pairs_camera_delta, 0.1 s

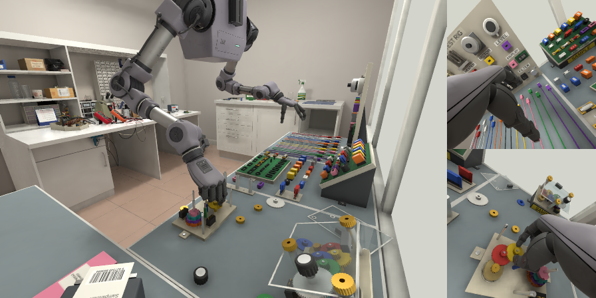R -27 157 609, 4 93 36, 73 21 -64, 8, tips 15 30 124, 22 63 125, 5 44 72, -11 40 63, -27 38 56. L 384 -163 1122, 21 96 18, -81 7 58, 96, tips 15 12 123, 26 -105 124, 5 -106 125, -16 -106 122, -40 -102 103. Base. Camera 391, -1 -95 -31

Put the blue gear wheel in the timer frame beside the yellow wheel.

R: position x=+2 y=-6 z=-3 thumb thumb_x=+0 thumb_y=+0 thumb_z=+0 index index_x=+0 index_y=+0 index_z=+0 middle middle_x=+0 middle_y=+0 middle_z=+2 ring ring_x=+0 ring_y=+0 ring_z=+2 little little_x=+0 little_y=-1 little_z=+3 | base forward=+0 left=+0 turn_left=+0.0
